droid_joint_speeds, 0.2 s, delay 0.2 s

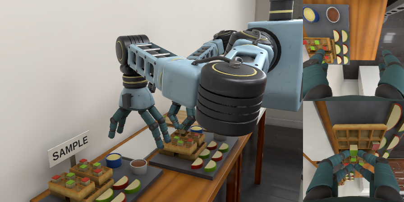R joints 88 23 -103 113 -95 56 85, 350 63 957, -4 37 -93, -100 -9 0, 13, tips 19 -14 131, 19 15 131, -19 9 128, -19 -7 128. L joints 109 110 -101 138 -89 99 -146, 288 384 1049, 0 0 -100, -100 -9 0, 112, tips 19 73 127, 19 -72 127, -19 -72 127, -19 73 128. Torso joints 758. Base. Camera -127 889 1331, 57 -78 -28, -81 -58 -4

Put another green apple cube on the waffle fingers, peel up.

[-0.04, 0.03, -0.04, 0.02, -0.08, -0.07, -0.07, 1.00, 0.000, 0.000, 0.000, 0.000, 0.000, 0.000, 0.000, 0.000, 0.000, 0.000, 0.000, 0.000, 0.00, 0.00, 0.00, 0.00, 0.00, 0.00, 0.00, 0.00, 0.000, 0.000, 0.000, 0.000, 0.000, 0.000, 0.000, 0.000, 0.000, 0.000, 0.000, 0.000, 0.000, 0.000, 0.000, 0.00]
